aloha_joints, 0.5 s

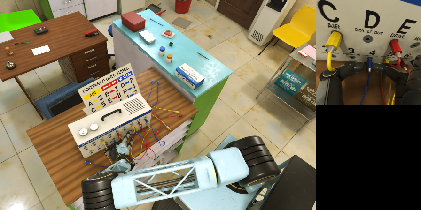R joints -59 92 -28 105 48 -36 118, 679 153 45, 76 -28 -59, -24 -96 15, 15, tips 0 -20 157, 30 125 157, 0 18 160, -30 116 164. Torso joints 901. Base. Camera 147 449 1303, 36 -47 -80, -70 -71 9
[-1.034, 1.600, -0.487, 1.838, 0.830, -0.624, 2.068, 0.10, 0.000, -0.020, 0.157, 0.030, 0.125, 0.157, 0.000, 0.018, 0.160, -0.030, 0.116, 0.164, 0.901, 0.000, 0.000, 0.000]

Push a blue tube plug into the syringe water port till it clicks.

[-1.036, 1.603, -0.465, 1.866, 0.800, -0.648, 2.074, 0.08, 0.000, -0.019, 0.157, 0.030, 0.125, 0.156, 0.000, 0.017, 0.160, -0.030, 0.139, 0.140, 0.901, 0.000, 0.000, 0.000]
